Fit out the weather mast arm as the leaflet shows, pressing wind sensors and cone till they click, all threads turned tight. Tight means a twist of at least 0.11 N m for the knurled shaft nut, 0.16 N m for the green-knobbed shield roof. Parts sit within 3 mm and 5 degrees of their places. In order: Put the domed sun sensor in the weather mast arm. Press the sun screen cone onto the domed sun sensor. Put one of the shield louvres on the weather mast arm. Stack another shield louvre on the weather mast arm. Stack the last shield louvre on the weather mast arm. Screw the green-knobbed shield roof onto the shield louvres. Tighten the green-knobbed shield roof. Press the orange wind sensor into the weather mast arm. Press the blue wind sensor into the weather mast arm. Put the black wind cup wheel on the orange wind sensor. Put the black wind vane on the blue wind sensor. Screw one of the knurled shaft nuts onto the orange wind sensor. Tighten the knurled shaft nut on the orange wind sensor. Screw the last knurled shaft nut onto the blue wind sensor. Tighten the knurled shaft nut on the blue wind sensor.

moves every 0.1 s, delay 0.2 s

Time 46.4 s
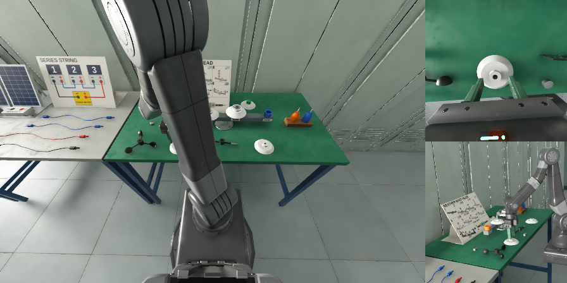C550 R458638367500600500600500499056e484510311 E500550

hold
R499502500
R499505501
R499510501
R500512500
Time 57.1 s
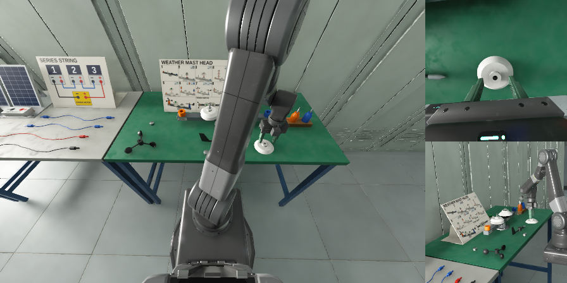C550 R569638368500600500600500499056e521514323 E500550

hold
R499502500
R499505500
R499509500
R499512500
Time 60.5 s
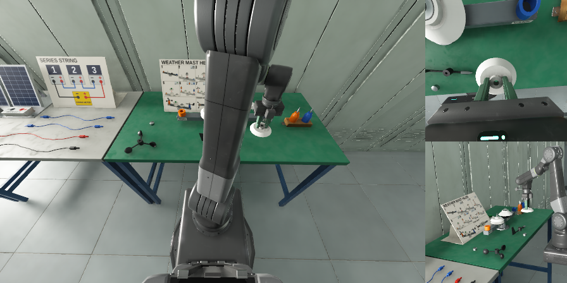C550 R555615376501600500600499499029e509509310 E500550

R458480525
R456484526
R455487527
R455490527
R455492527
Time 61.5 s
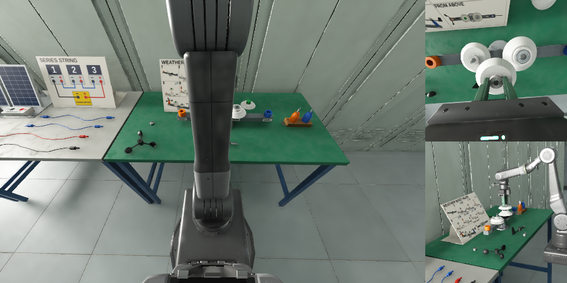C550 R506602405501600500600499499029e499510318 E500550

R475507514
R485507508
R492506504
hold
R500501500
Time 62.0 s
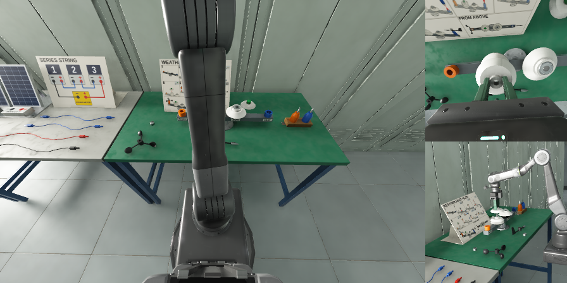C550 R497605411500600500600500499029e495513324 E500550

hold
hold
R500499499
hold
hold
R501499499
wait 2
R500499499
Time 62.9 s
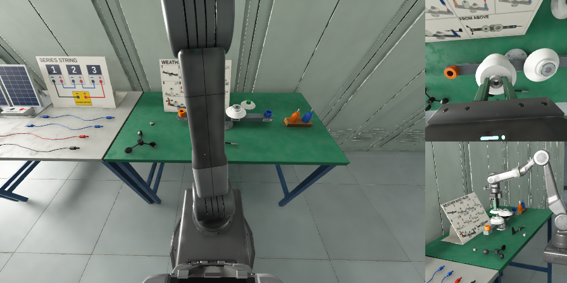C550 R497605411500600500600500499029e495513325 E500550

hold
R500501499
R500504499
R500508499
R500512498
R500513498
R500512499
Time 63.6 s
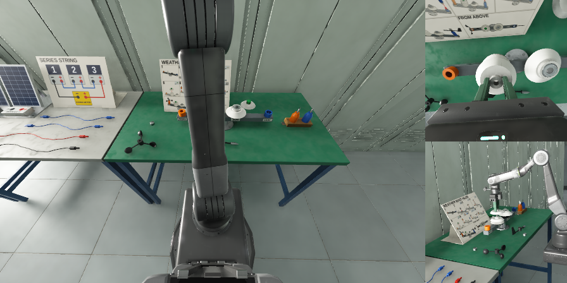C550 R497609411500600500600500499029e495513326 E500550

R500511500
R501512499
R501511499
R500509499
R500505499
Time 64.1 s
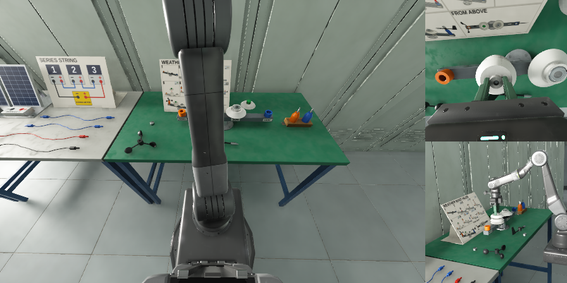C550 R497615411500600500600500499029e495514328 E500550

hold
R500500499
hold
hold
R500499499500500500527
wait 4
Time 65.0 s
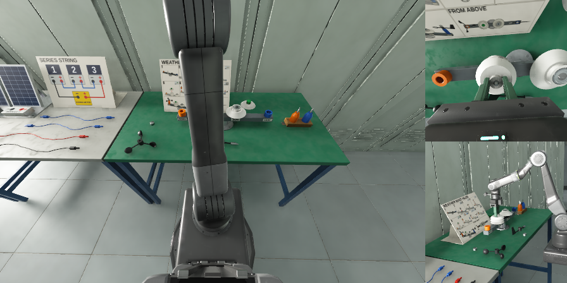C550 R497617411500600500600500499030e495514329 E500550

hold
R500497499
R500492499
R501484499500499500500
R502475500500497500500
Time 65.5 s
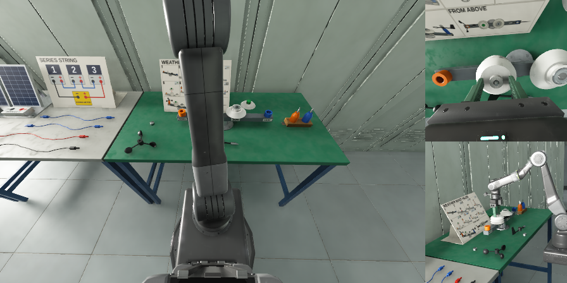C550 R497616411500600500600500499056e495514329 E500550

R508474505500493500500
R517481512500488500500
R528492520500484500500
R537502526500481500500
R542510530500478500500
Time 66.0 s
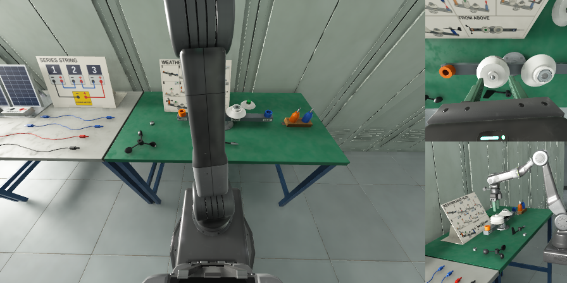C550 R502606415500600500599500513056e497514330 E500550

R544515531500477500500
R544518531501476500500
R543520531501476500500
R542521530501476499500
R542522530501476499500
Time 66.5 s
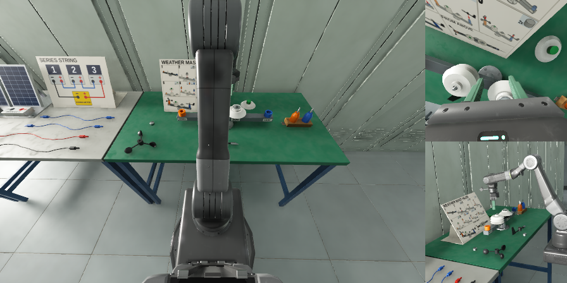C550 R524613431499600500586501552056e505524348 E500550

R541523530501477500500
R541524530500477500500
R540523528500477499500
R538523527501478499500
R533520524501480500500
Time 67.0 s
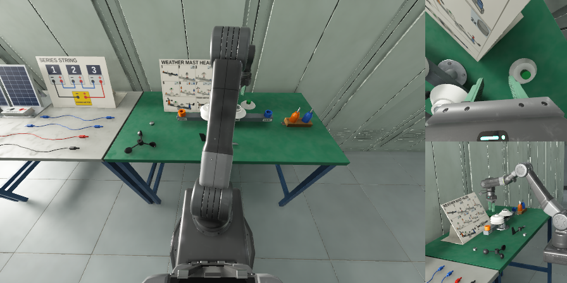C550 R549627449500600499552501585056e516540367 E500550

R527517520501484500500
R519512514501488500500
R512507508501492500500
R506503504
R502501501500499499500
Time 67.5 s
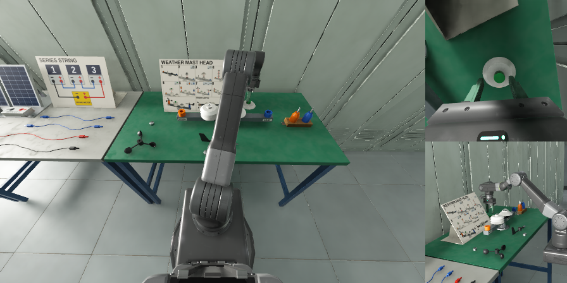C550 R562635458499600500527500596056e524554376 E500550

hold
hold
hold
hold
hold
R498499499
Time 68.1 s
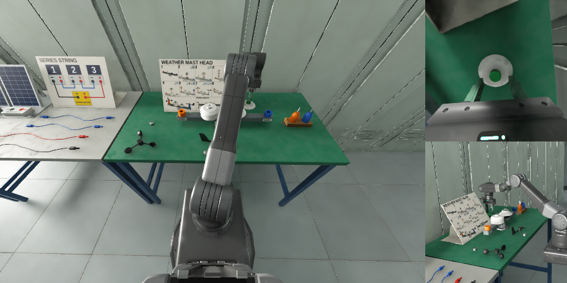C550 R562635459500600500527500596056e524555377 E500550

hold
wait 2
R499502499
R498507499
R498514498
R499517499
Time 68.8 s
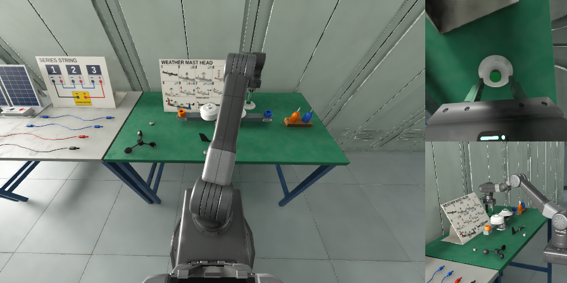C550 R562636459500600500527500596056e524555377 E500550

R499515499
R499509499
R499504499
hold
hold
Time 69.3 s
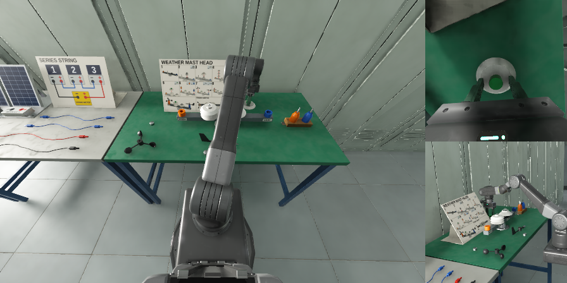C550 R562644458500600500527500596056e524557378 E500550

hold
R499498499501500500460
R499498499501500500460
R500499499500500500460
R500500499500500500460
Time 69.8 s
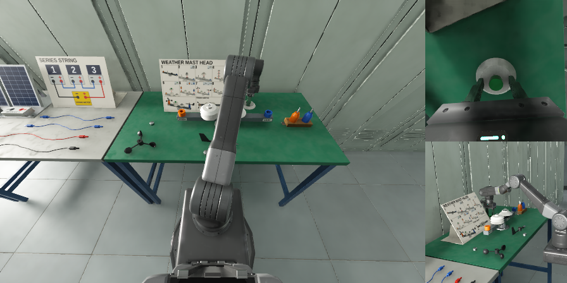C550 R562643458500600500527500596050e524556378 E500550

R500500499500500500471
hold
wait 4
R499494499
R499487499500499500500
R497475497500494500500
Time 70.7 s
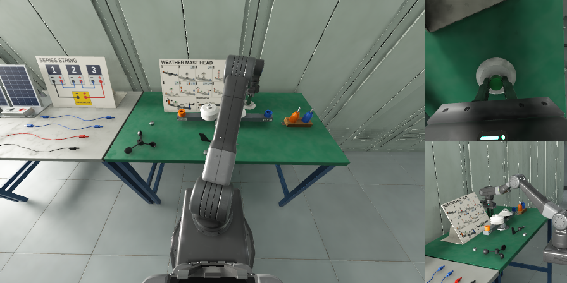C550 R562642458500600500526500596029e524557378 E500550

R494465494500489500500
R487457488500484500500
R480455481500480500500
R473456474500479500500
R469460470500479500500
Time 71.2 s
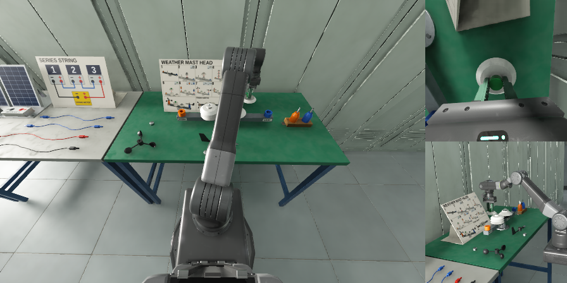C550 R557625454500600500504500600029e520546371 E500550

R466466468500479500500
R464470466500479500500
R461474465499478500500
R460477465499478500500
R458481465500479501500
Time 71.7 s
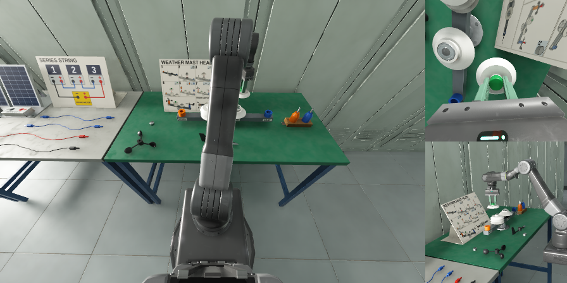C550 R539608437500600500465500594029e510526351 E500550

R457483465500479501500
R455487466499479500500
R454492467499479500500
R454498470500480500500
R457502474500481501500
